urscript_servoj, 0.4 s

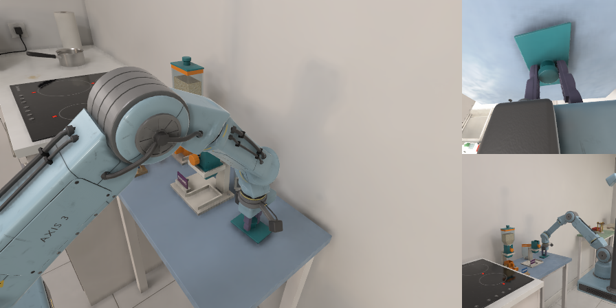R joints 6 46 9 89 -23 54 -102, 634 -4 26, 0 0 -100, 100 8 0, 26. Torso joints 447. Base. Camera 260 -329 564, 56 62 -55, 76 -64 6
servoj([0.1097, 0.7970, 0.1623, 1.5542, -0.4072, 0.9395, -1.7878])
rq_move(162)
set_torso([0.447])
set_base([0.000, 0.000, 0.0000])

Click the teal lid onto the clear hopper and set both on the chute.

servoj([0.0897, 0.7521, 0.1387, 1.5193, -0.3959, 1.0309, -1.7238])
rq_move(255)
